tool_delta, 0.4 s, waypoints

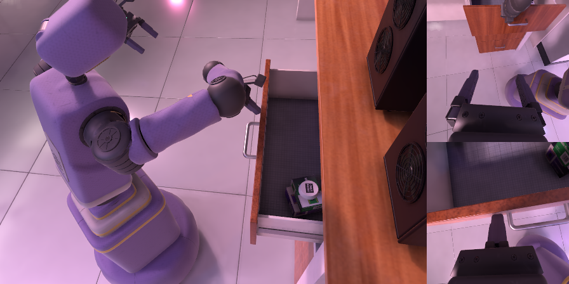R 59 715 607, 63 76 -14, -22 1 -98, 0. L -256 572 780, 73 59 -35, -42 -1 -91, 68. Camera 1405, -8 82 57, 100 10 0

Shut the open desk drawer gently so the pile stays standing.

R561495552500510501501 L500500500500500500500
